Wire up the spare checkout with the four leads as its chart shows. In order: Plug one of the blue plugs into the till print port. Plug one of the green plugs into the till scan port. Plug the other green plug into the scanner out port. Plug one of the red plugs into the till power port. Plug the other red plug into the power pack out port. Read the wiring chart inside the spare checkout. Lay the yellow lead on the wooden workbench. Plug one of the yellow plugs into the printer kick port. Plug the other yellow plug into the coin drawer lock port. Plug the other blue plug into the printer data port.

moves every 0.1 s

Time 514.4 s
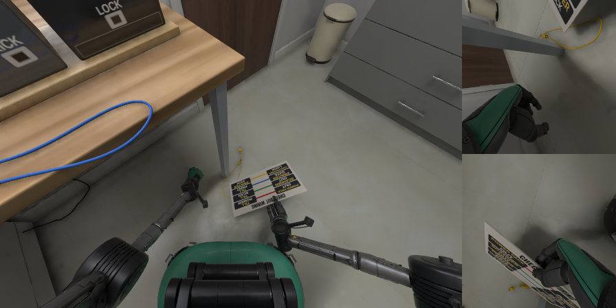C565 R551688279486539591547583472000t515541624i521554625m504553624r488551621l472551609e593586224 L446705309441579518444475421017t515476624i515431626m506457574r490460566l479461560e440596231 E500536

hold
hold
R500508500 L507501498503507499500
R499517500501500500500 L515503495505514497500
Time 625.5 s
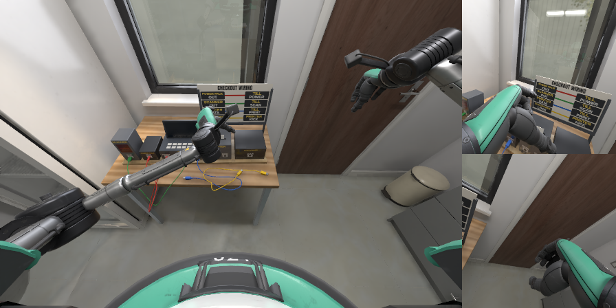C549 R599566360511598517542480588030t515524625i521569625m504570625r488570621l472571609e620552258 L492588365543562566567527431071t515512623i515395624m506457575r490460566l478461560e412582279 E500549

L506520477481487491500e517504507
L505517478483488493500e515504506
L504514479486490495500e513503505
L503511481488492497500e511502504
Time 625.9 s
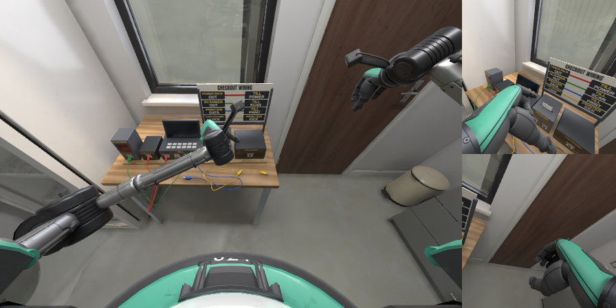C549 R599566360511598517542480588030t515524625i521569625m504570625r488570621l472571609e620552258 L493594356539571558579506439071t515512623i515395624m506457575r490460566l478461560e418584281 E500549

L502508484491494498500e509501503
L502505488493495499500e507500502
L501504492495497500500e505500502
hold
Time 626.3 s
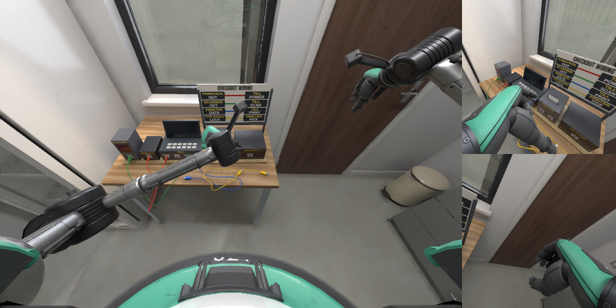C549 R599566360511598517542480588030t515524625i521569625m504570625r488570621l472571609e620552258 L494597352537575554582500443071t515512623i515395624m506457575r490460566l478461560e421584282 E500549

L500501499499500500500
hold
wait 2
R500501500 L500501500e502505497
R500505500e499509501 L500506500e507517491
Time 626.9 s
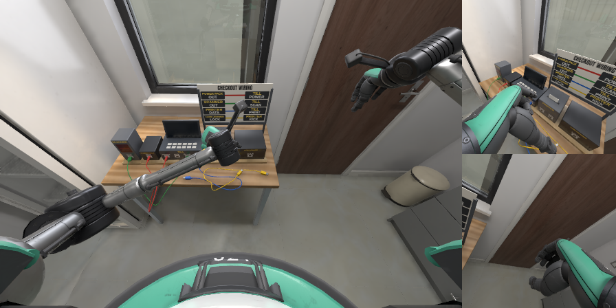C549 R599566360511598517542480588030t515524625i521569625m504570625r488570621l472571609e620552258 L494597352537576554582500443071t515512623i515395624m506457575r490460566l478461560e421585282 E500549

R500512500e498518502 L500512500e511528486
R500518500e497526502 L500519500e513536485
R500523500e498529502 L500523500e513539485
R500528500e498531501 L500528500e514541483
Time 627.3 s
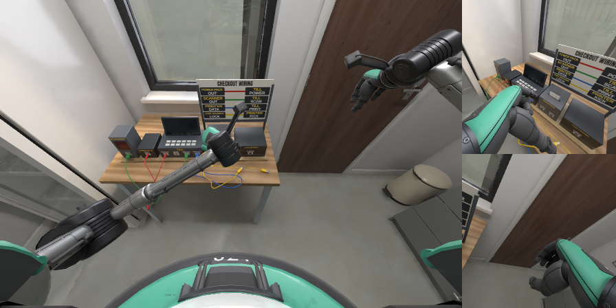C549 R599567360511598517542480588030t515524625i521569625m504570625r488570621l472571609e620555258 L494598351537576553582500443071t515512623i515395624m506457575r490460566l478461560e426591276 E500549

R500527500e499529500 L500526500e512538485
R500524500e499527501 L500523500e511534489
R500521500e499526502 L499521500e509532492
R499522500e499527503 L500522500e509532492
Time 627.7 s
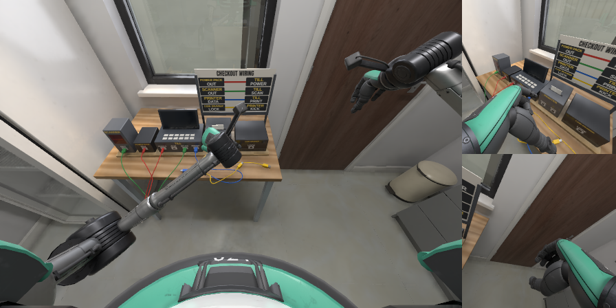C550 R599568359511598517542480588030t515524625i521569625m504570625r488570621l472571609e619556257 L494599350537576554582500443071t515512623i515395624m506457575r490460566l478461560e430596269 E500549

R500522500e499526502 L500523500e509531492
R500521500e499525502 L500521500e509530493
R500522500e500525502 L500522500e509530493
R500523500e500526503 L500522500e510530493
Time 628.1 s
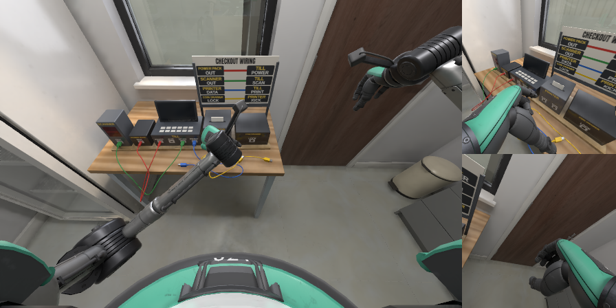C551 R599568357511598517543480588030t515524625i521569625m504570625r488570621l472571609e619557256 L494598348537576554582500443071t515512623i515395624m506457575r490460566l478461560e433599264 E500549

R500523500e500527503 L500523500e510530493
R500522500499500500500e500526503 L500522500e510530493
R500522500e500526503 L500523500e511530492
R500522500e500526502 L500523500e511530492
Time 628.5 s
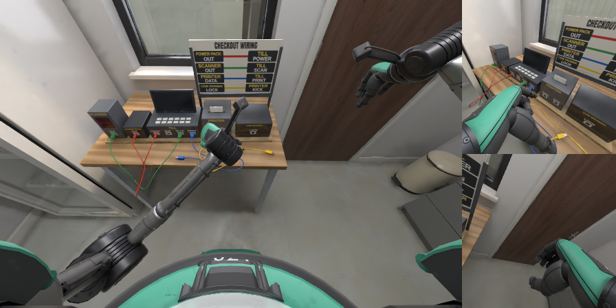C552 R599567354511598516543481588030t515524625i521569625m504570625r488570621l472571609e619558254 L494598346537576554582500443071t515512623i515395624m506457575r490460566l478461560e437601259 E500549

R500522500e500527502 L500522500e512529492
R500521500e500527502 L499522499e514529491
R499521500e500527502 L500521499e516529489
R500518499e500527503 L500518500e518528490
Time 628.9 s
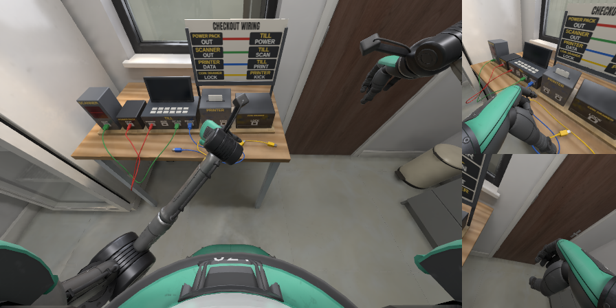C554 R598566351511598516542481588030t515524625i521569625m504570625r488570621l472571609e619558252 L494596342537576554582500443071t515512623i515395624m506457575r490460566l478461560e442603252 E500549

R500512499501500500500e499524504 L500512500e520525491
Re499517503 Le519516490
hold
hold
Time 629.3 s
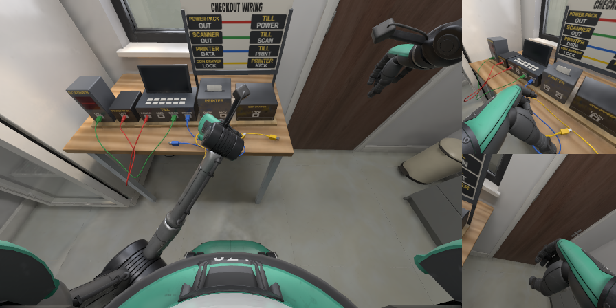C555 R598562348511598517542480588030t515524625i521569625m504570625r488570621l472571609e618559251 L494592340538576554582500443071t515512623i515395624m506457575r490460566l478461560e449603246 E500549

hold
hold
hold
hold
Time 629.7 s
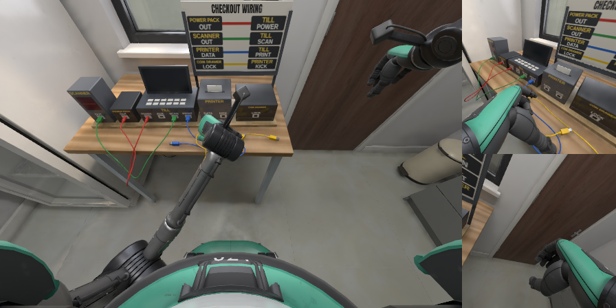C555 R598562349511598517542480588030t515524625i521569625m504570625r488570621l472571609e619559251 L494593340537576554582500443071t515512623i515395624m506457575r490460566l478461560e449603246 E500549

L500500500e484497513
Le468493527
Le459487536
L500501500e461484536
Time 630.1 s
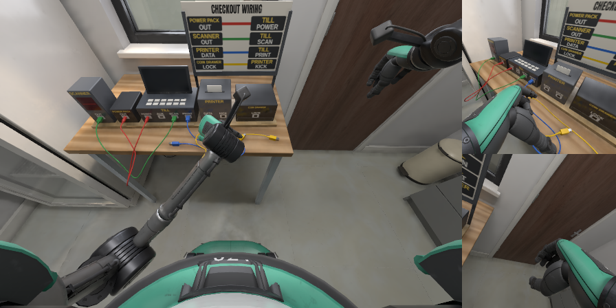C555 R598563349511598517542480588030t515524625i521569625m504570625r488570621l472571609e619559251 L494593340537575554582500443071t515512623i515395624m506457575r490460566l478461560e439601255 E500549

Le464480535
Le468477534
Le470473533
Le473471532
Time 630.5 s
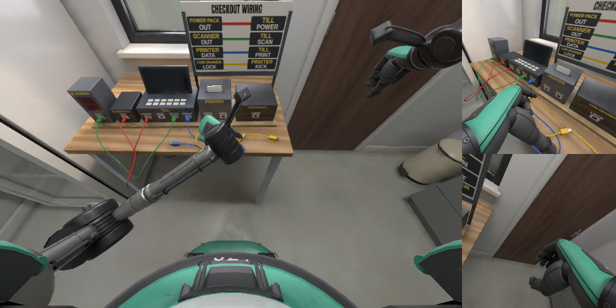C555 R598563349511598517542480588030t515524625i521569625m504570625r488570621l472571609e618559251 L494593340537575554583500444071t515512623i515395624m506457575r490460566l478461560e426592268 E500549

Le482478523
hold
hold
hold
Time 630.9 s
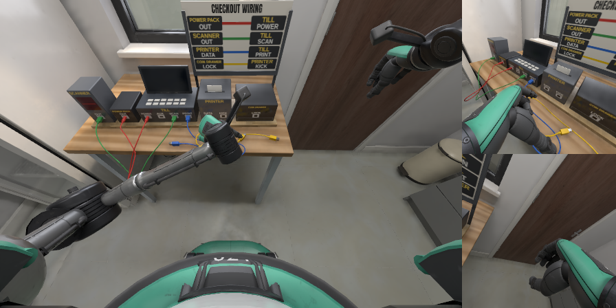C555 R598563349511598517542480588030t515524625i521569625m504570625r488570621l472571609e619559251 L494593340537576554582500443071t515512623i515395624m506457575r490460566l478461560e422586274 E500549

L506507506500501499500t500498501i499502501
L512515512501502499500t500492501i499508501
L516521515501503499500t500488501i500511501
L516523515500503499500t500487501i500511500
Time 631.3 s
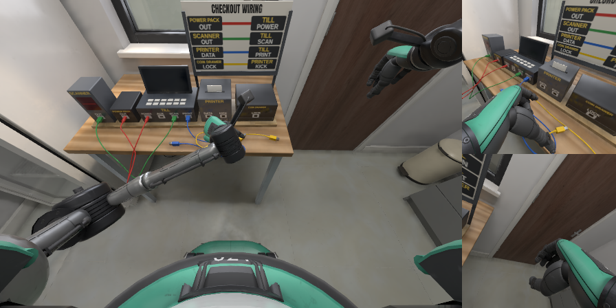C555 R598563349511598517542480588030t515524625i521569625m504570625r488570621l472571609e619559251 L498598344539575554581500442061t515506624i515403626m506457575r490460566l478461560e424587274 E500549

L514525513500503500500e507501501
L513526511500503500500i500508500e506500501
L511525509500503501500t500497498i500512500
L510523507499503501500t500492499i500512500
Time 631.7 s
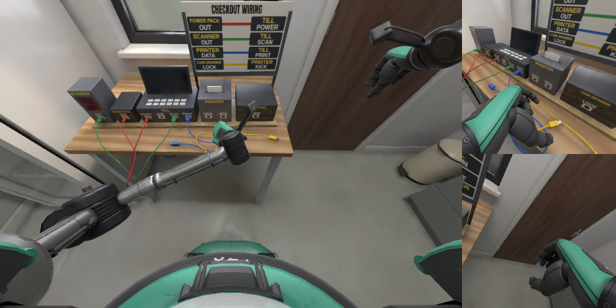C555 R598563349511598517542480588030t515524625i521569625m504570625r488570621l472571609e619559251 L503608349541575552579500438045t515496625i515415626m506457575r490460566l478461560e427588275 E500549

L506515503t500490500i500511500
Lt500489500i500512500
Lt500489500i500511500
Lt500491500i500506500
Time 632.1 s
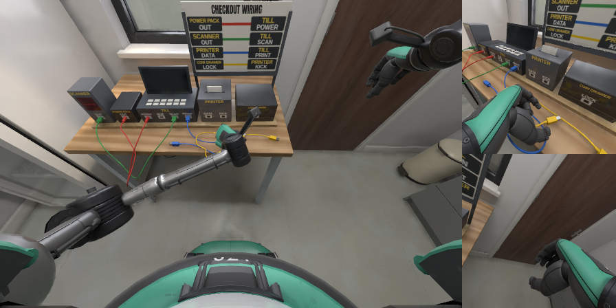C555 R598563349511598517542480588030t515524625i521569625m504570625r488570621l472571609e618559251 L505612350541576551578500437024t515483625i515430626m506457575r490460566l478461560e428589274 E500549

Lt500490500i500504500
Lt500499499i500504499
Lt501493498i502511497m500500498r500500498l501500498
Lt500497500i500501500m500499500r500500499l501500500
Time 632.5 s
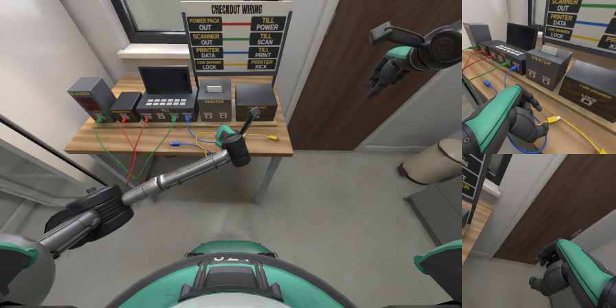C555 R598563349511598517542480588030t515524625i521569625m504570625r488570621l472571609e618559251 L505612350541576551578500437014t515476624i516437625m506457574r490460566l478461559e428589274 E500549

L502504503t500494499i500504499m500500499l501500500
L506510509t501488497i501509497m500500497r500499498l500499498
L509516513t500502501i500497501m500500501r500500501l500500501
L510518515t500503502i499493502l500500501
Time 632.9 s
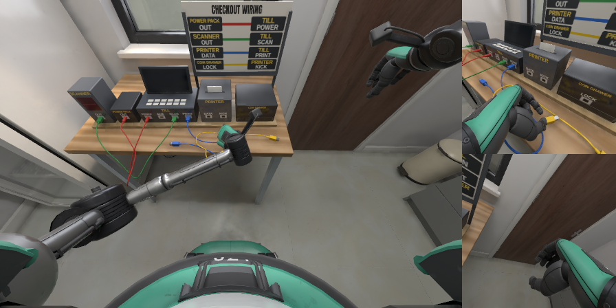C555 R598563349511598517542480588030t515524625i521569625m504570625r488570621l472571609e619559251 L507616353541576551578500437002t516467622i516443623m506457572r490459564l479460558e431589275 E500549

L508518512t499506502
L506514508
L503512504
L501511501e500500501
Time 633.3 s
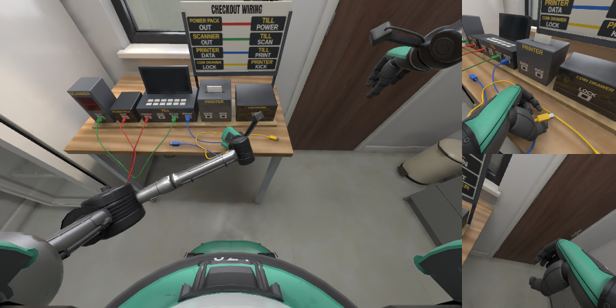C555 R598563349511598517542480588030t515524625i521569625m504570625r488570621l472571609e618559251 L509622356541576551578500437012t515472624i515435625m506456575r490460566l479461560e435589275 E500549

L500509500
L499504500
L500500500
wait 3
L500501500
hold
Li500499500
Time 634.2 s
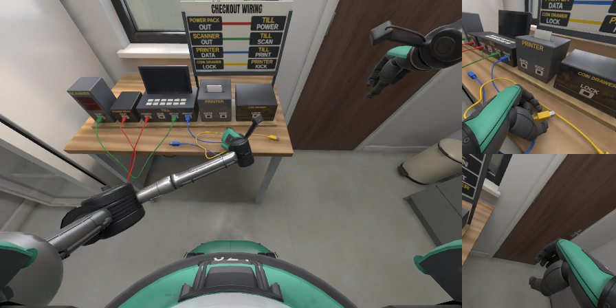C555 R598563349511598517542480588030t515524625i521569625m504570625r488570621l472571609e619559251 L509624356541576551578500437012t516472624i515435625m506456575r490460566l479461560e435589275 E500549

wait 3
Lt499498500i500502500
L500502500t499496500i500504500
hold
L500503500t499495500i500505500
R500500500 Li500505500
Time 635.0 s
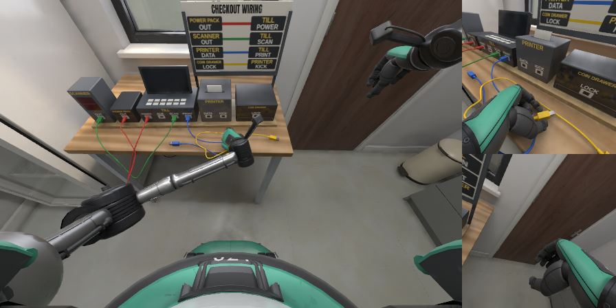C555 R598563349511598517542480588030t515524625i521569625m504570625r488570621l472571609e619559252 L509624356541575551578500437006t516469625i516439626m506456575r490460566l479461560e435589275 E500549

L500504500t499495500i500505500
Lt499495500i501506500
Lt499500500
Lt499495498i501506498m500500499
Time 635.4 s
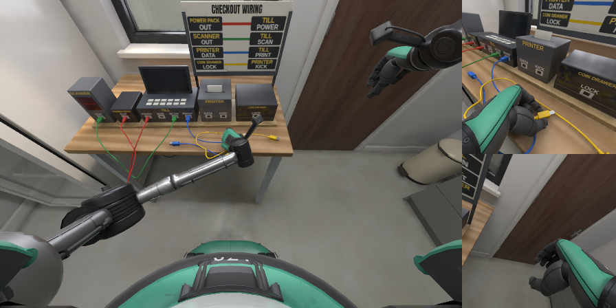C555 R598563349511598517542480588030t515524625i521569625m504570625r488570621l472571609e619559252 L509624357541575551578500437003t517467625i516441627m506456575r490460566l479461560e435589276 E500549

Lt499491497i501509496m500500497r500500497l500500498
Lt499487496i501512495
Lm500500497r500500497l501500497
Lm500500497r500500497
Lm500500497r500500497l501499498
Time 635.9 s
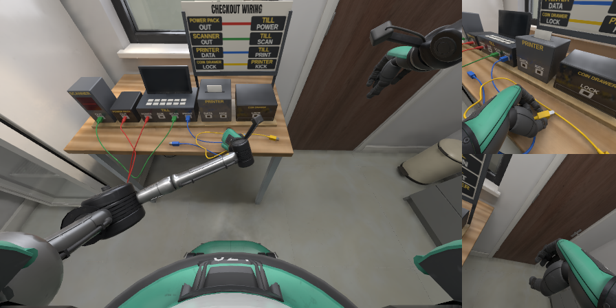C555 R598563349511598517542480588030t515524625i521569625m504570625r488570621l472571609e619559251 L510624357541575551578500437002t516467624i516442625m507456570r490460562l479461556e435589275 E500549

Lm500500497r500500497l500500498
hold
R495503501500499500500 L500498500499500499500m500500497r500500497l500500498
R485508503501497500500 L499487500498499498500
R476513504503495500500 L498477500496497495500t500488496m500500497r500499498l500499498
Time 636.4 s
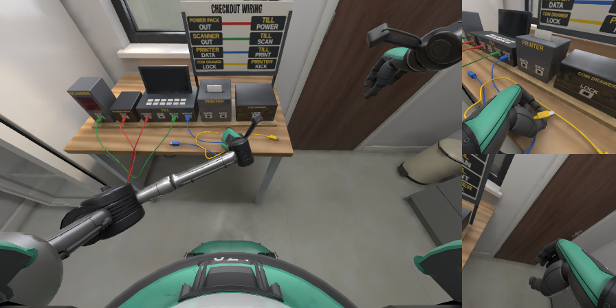C555 R596564349511598518541479589030t515524625i521569625m504570625r488570621l472571609e618560252 L509623356542575550578498437002t515466624i516442625m507456567r490460558l479460553e434589275 E500549

R472515503504494500500 L496473500494495492500t501492498i501508498m500500497l500499498
R471515503504494500500 L494477500493494488500t501495499i501505499m500499498r499498499
R471516504503493500500 L493481500491493486500m500499500r499498500l500499500e496499500
R470516505503493500500 L491485500490492485500t501494498i501506498m500500502l500500501e495500499
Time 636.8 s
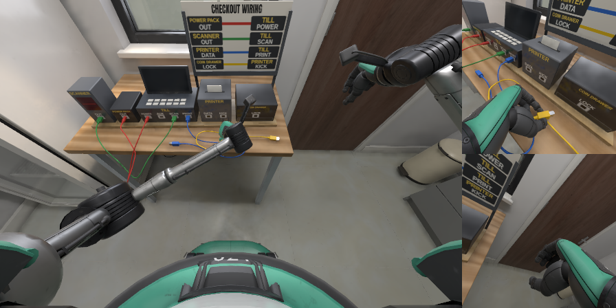C555 R585570351509597523533475591030t515524625i521569625m504570625r488570621l472571609e616564252 L508613356549573547581481445003t516467625i516442626m507455564r490458557l478459552e434589276 E500549

R470517504503493500500 L491486500490492484500r500500501e496501497
R470517504504494500500 L490487499490492484500r500500501l501501501e496503495
R470516504504494500500 L490486499491493483500
R470517504504494500500 L490488499491493483500
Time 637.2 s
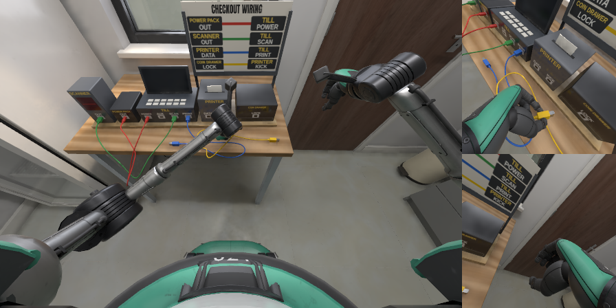C555 R573577353507596529525470592030t515524625i521569625m504570625r488570621l472571609e612569254 L504608356560567543579456458003t516467624i516442626m507456566r490458559l479460553e432590274 E500549

R470516504504493500500 L490492500492492483500
R470517504503493500500 L491496500493492483500
R470516504503493500500 L491500499494492483500
R471516504504494500500 L491502499494492482500
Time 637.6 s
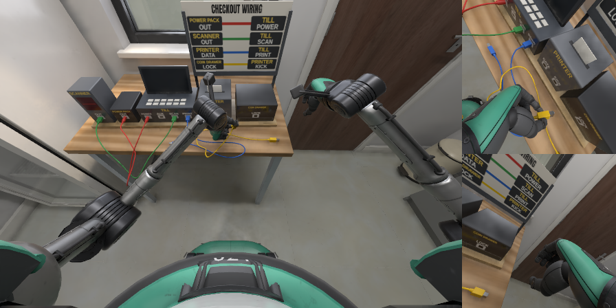C555 R561583355505594533516466593030t515524625i521569625m504570625r488570621l472571609e608575255 L501605356570556544570434472003t516467624i516442626m507456566r490458559l479460553e431592270 E500549

R470516504504494500500 L490502500494492482500e495507486
R470517504504493500500 L491502500495492482500e495507486
R470517504504493500500 L491502499495492483500
R471517504503493500500 L491503499495492482500
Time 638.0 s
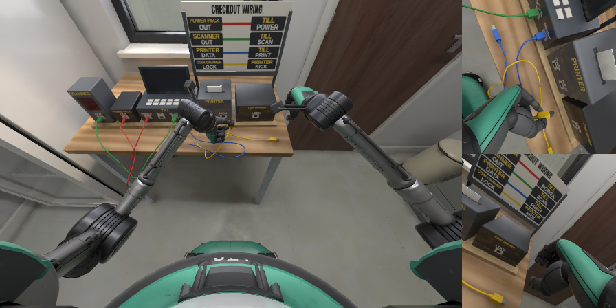C555 R549590357502592539508461592030t515524625i521569625m504570625r488570621l472571609e603580256 L498606356577541548554417485003t516467624i516442626m507456566r490458559l479460553e430596264 E500549

R470516504503494500500 L491503500495493482500
R471516504504494500500 L491507501496493481500
R470517504504494500500 L492509501497492481500t500495499m500500501r500500501l500500501
R471517504504493500500e488508504 L492511502498492481500
